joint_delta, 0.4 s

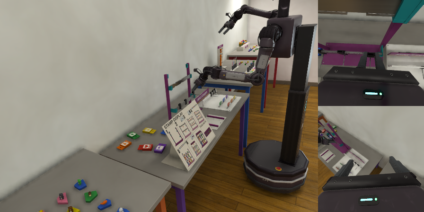R joints 116 60 -94 90 -59 23 83, 628 -223 582, 51 54 -66, 75 -66 4, 110. L joints 5 9 26 96 -35 -61 18, 572 408 206, 62 9 -78, 10 -99 -4, 23. Torso joints 847. Base. Camera -366 1824 800, 64 -66 -39, -75 -65 -11

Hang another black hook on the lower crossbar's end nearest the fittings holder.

R500500500501500500500500 L553509535420471485501479 B500500500
